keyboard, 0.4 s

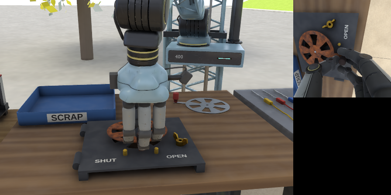R -10 287 562, -2 99 15, 13 15 -98, 17, tips 0 -18 175, 30 -5 172, 0 22 178, -30 -4 172. Base. Camera 372, 0 33 94, 100 0 0

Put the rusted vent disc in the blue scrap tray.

> r25 x16
